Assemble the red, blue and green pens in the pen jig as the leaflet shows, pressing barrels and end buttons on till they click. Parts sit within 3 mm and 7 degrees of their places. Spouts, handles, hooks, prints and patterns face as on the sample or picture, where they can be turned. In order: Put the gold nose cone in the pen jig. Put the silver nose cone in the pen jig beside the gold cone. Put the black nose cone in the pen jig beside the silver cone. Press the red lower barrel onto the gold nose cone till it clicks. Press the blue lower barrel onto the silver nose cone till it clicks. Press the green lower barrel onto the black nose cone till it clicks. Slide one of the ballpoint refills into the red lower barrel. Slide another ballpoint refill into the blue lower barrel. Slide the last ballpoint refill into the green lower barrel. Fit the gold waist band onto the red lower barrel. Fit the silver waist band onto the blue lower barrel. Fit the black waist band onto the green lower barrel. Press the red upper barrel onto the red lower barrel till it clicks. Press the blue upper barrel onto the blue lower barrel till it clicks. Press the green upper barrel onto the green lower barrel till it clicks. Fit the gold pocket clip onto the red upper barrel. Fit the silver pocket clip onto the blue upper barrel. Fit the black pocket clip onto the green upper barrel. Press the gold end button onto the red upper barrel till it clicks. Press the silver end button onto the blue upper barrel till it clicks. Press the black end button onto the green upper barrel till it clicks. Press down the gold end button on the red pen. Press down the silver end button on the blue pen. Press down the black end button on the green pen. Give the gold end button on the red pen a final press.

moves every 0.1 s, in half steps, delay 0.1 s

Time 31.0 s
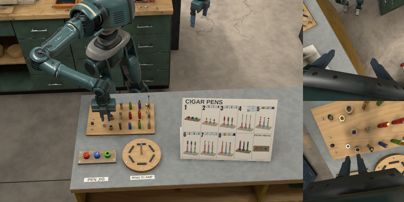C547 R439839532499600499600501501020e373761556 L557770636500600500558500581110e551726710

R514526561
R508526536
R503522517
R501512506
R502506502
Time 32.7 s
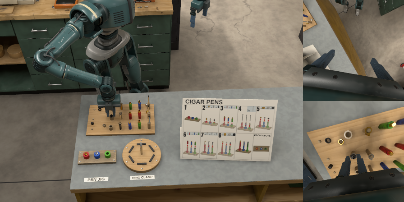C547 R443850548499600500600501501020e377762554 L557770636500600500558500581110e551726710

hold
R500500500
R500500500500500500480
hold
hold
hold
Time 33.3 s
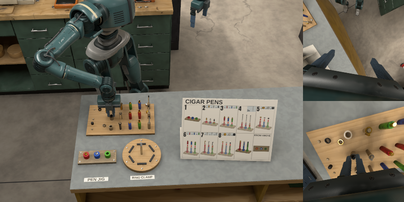C547 R443851548499600500600501501010e377762554 L557770636500600500558500581110e551726710

hold
hold
hold
hold
R500490500
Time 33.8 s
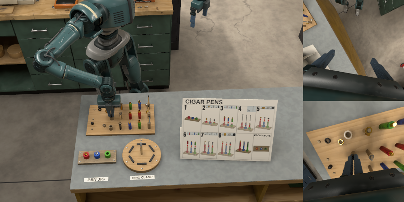C547 R443851548499600500600501501006e377762554 L557770636500600500558500581110e551726710

R500478498
R501454494
R500436486
R499430459
R498436429
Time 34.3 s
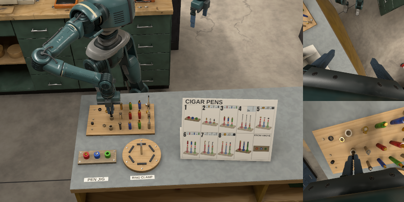C547 R443842547499600500600501501006e374761555 L557770636500600500558500581110e551726710

R500456403
R500476391
R499492384
R497500382
R497506382
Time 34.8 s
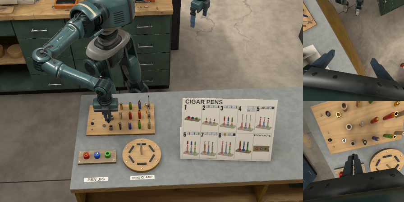C547 R442832523499600501600501501006e377760553 L557770636500600500558500581110e551726710

R499512386e559496471
R499522398
R500528413
R499532443
R501528468
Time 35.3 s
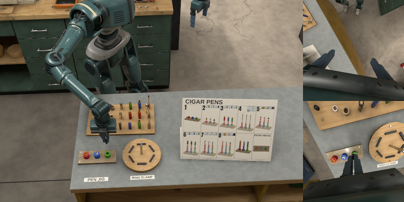C547 R442836496499600501600501501006e393761547 L557770636500600500558500581110e551726710

R500520488
R499512496
hold
hold
hold
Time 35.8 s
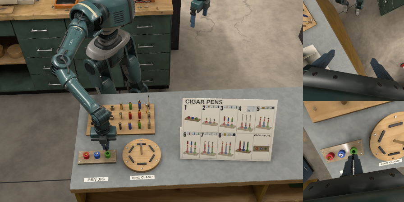C547 R442841491499600500600501501006e397763546 L557770636500600500558500581110e551726710

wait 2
R502512500
R502524500
R502530500
R500532500
R500528500
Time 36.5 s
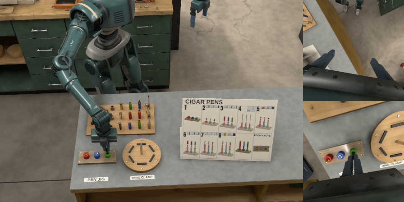C547 R442845491499600500600501501006e399764546 L557770636500600500558500581110e551726710

R500524500498500500500
R500516500
R500512500
R500506500
hold
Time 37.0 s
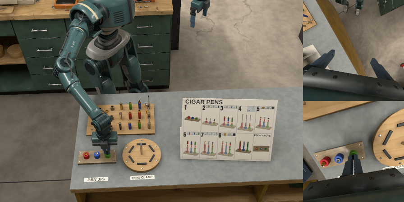C547 R442850491499600500600501501006e400766546 L557770636500600500558500581110e551726710

hold
R500500500500500500514
hold
hold
hold
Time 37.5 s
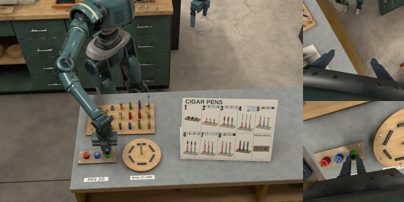C547 R442851491499600499600501501020e400766546 L557770636500600500558500581110e551726710

R500498500
R500492502
R502482502
R508466513500500500503
R518456527
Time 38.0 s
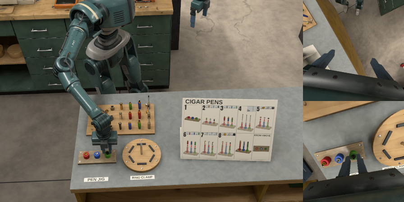C547 R442849491499600499600501501020e399765546 L557770636500600500558500581110e551726710

R532454552
R547460573
R555470586
R556480590502500500500e496488499
R558486591e507490497
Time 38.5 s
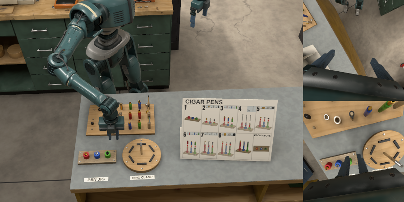C547 R451838506499600499600501501023e393761547 L557770636500600500558500581110e551726710

R558486591e515492494
R558488593e519494493
R558488593
R558492591
R557498586
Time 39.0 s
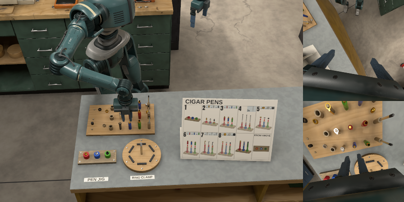C547 R466835530499600499600501501023e397759546 L557770636500600500558500581110e551726710

R550508577
R540516563
R526522541
R513522520
R505516507
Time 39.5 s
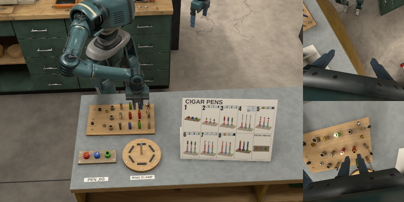C547 R478837548499600499600501501023e408761544 L557770636500600500558500581110e551726710

R502508502
hold
R500502500
hold
hold
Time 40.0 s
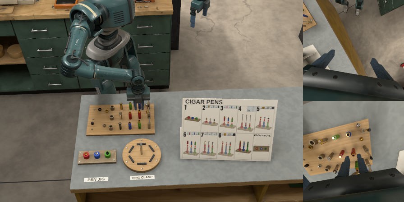C547 R479839549499600500600501501023e409761544 L557770636500600500558500581110e551726710

hold
R500508500
R498518500e506496499
R498526500e508500499
R500528500
R500524502
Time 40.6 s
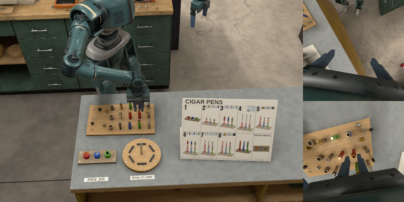C547 R479843549499600500600501501023e410761544 L557770636500600500558500581110e551726710

R500514500
hold
R500502500
R500500500500500500477
hold
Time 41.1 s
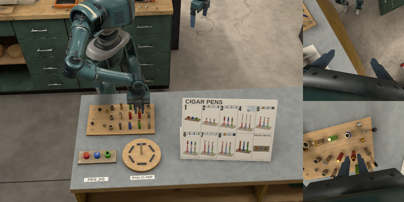C547 R479846549499600500600501501023e411763544 L557770636500600500558500581110e551726710

R500500500
hold
hold
hold
R500490500
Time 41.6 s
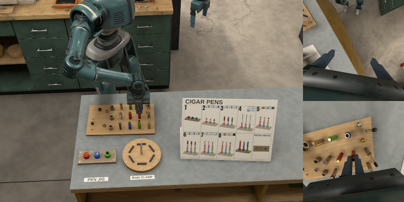C547 R479846549499600500600501501009e411763544 L557770636500600500558500581110e551726710

R498478500
R493456493
R483438483
R461432465
R442440446
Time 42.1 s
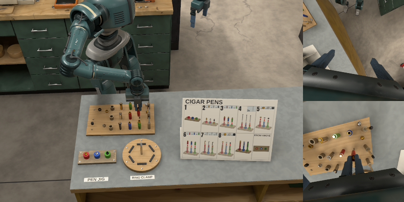C547 R477838547499600500600501501009e406760544 L557770636500600500558500581110e551726710

R427460429
R420478422500498500500
R416488419
R414492419
R414494419
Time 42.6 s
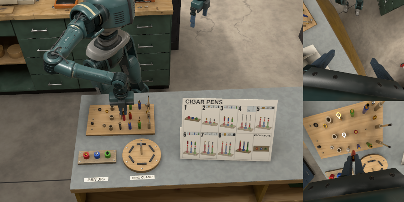C547 R458828530500600500600500502009e388759549 L557770636500600500558500581110e551727710

R416496419
R414496419500498502500
R414496419
R416496419
R418502420
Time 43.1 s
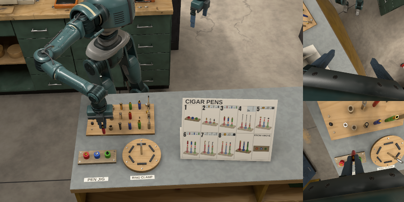C547 R436827509499600501600501503009e378760553 L557770636500600500558500581110e551727710

R425512427e500496498
R437520439498498500500e507496495
R458526459e509498493
R477526478e507502495
R491518490e505502497
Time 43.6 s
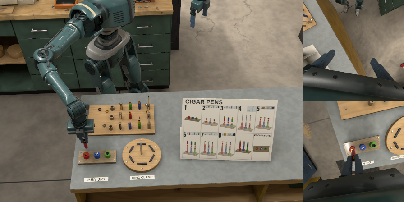C547 R418830492500600500600500504009e378760553 L557770636500600500558500581110e551726710

R498510498e502502498
Re500500498
hold
hold
hold
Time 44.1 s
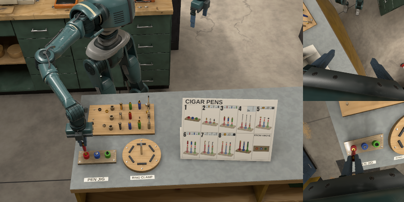C547 R417833491499600500600501504009e379760552 L557770636500600500558500581110e551726710

hold
R500512500
R500522500
R500522500
R500516500
R500510500
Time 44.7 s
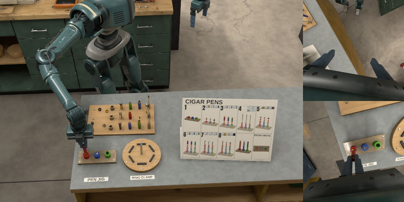C547 R417836491500600500600500504009e380761552 L557770636500600500558500581110e551726710

R500510500
R500510500
R500514500
R498520500
R498526500
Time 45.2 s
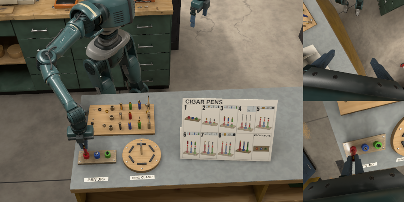C547 R417838490499600499600501504009e381761552 L557770636500600500558500581110e551726710

R500528500
R500532500
hold
hold
hold
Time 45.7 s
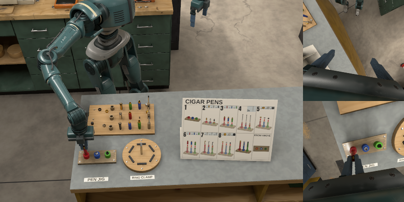C547 R417839490499600499600501504009e382761551 L557770637500600500558500581110e551726710

R498512500
R498502500
R500498500
R500498502500500500513
hold
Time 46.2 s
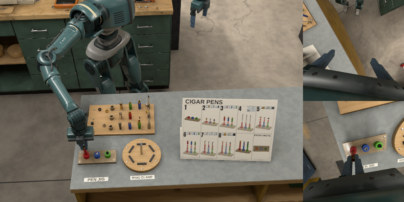C547 R417839490499600500600501504010e381761551 L557770636500600500558500581110e551726710

R500500500
hold
R500500500
R500490500
R502480502
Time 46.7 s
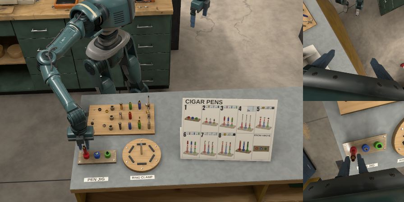C547 R417839491499600500600501504022e381761551 L557770636500600500558500581110e551726710

R509464510
R520454524
R540458549
R557472570
R567488584
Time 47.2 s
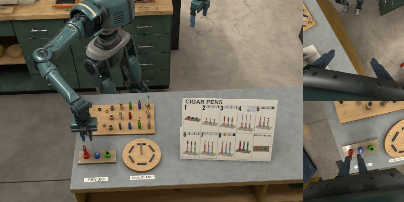C547 R423830498499600500600501504022e377760553 L557770636500600500558500581110e551726710

R573498587502502498500
R572504589
R574506591
R574506591500500500500
R574506589
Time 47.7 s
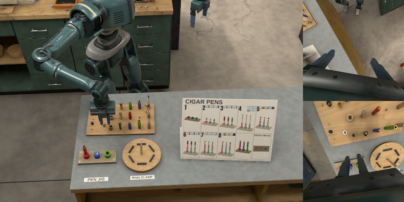C547 R442829521500600500600500503022e376760554 L557770636500600500558500581110e551726710

R572506589e540492480 Le500500500
R572506589502502500500
R572504589
R572508589
R572510589
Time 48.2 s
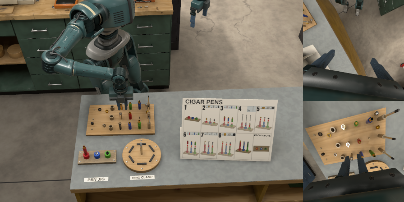C547 R461831544499600500600501502022e388759549 L557770636500600500558500581110e551726710

R571514587e580498483
R562522577e580500485
R550528563e573504490
R534530542
R519526521
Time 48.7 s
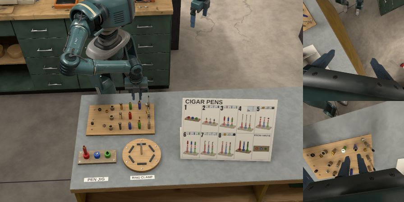C547 R477836564499600500600501502022e408759544 L557770636500600500558500581110e551726710

R507518507
R502510502500502500500
R500504500
R500502500
hold
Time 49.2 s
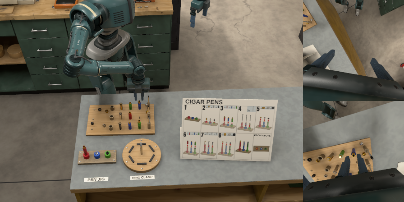C547 R479840565499600500600501501022e412761544 L557770636500600500558500581110e551726710

hold
R500508500
R500518500
R500528500
R500530500
R500522500
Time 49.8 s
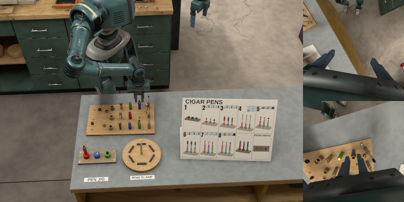C547 R479844565499600500600501501022e412762544 L557770636500600500558500581110e551726710

R500512500
hold
R500502500
R500500500500500498478
hold
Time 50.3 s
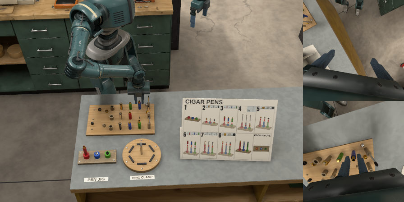C547 R479846565499600500600501501022e413763544 L557770636500600500558500581110e551726710

R500500500500500500500
hold
hold
hold
hold
